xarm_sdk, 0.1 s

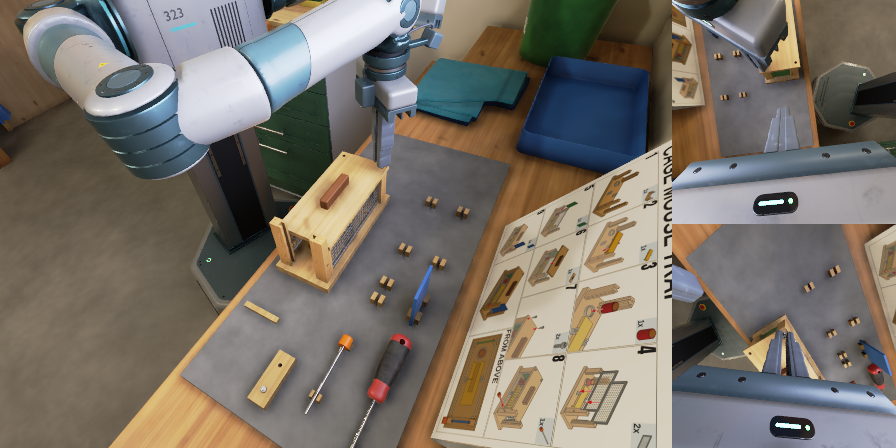R 520 114 933, 0 0 -100, 95 -32 0, 8. L 437 215 995, 12 -32 -94, -93 -36 0, 0. Base. Camera 904 -269 1362, -55 38 -75, 63 78 -7
right.set_servo_cartesian([520.3, 114.3, 933.4, -179.8, 0.1, 71.1])
right.set_gripper_position(52)
left.set_servo_cartesian([437.4, 214.9, 995.2, -179.8, -19.9, -69.0])
left.set_gripper_position(0)
base.move(0.0, 0.0, 0.0)

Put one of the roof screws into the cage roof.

right.set_servo_cartesian([520.8, 114.5, 931.0, -179.8, 0.3, 71.1])
right.set_gripper_position(0)
left.set_servo_cartesian([437.5, 214.8, 995.2, -179.9, -19.9, -69.0])
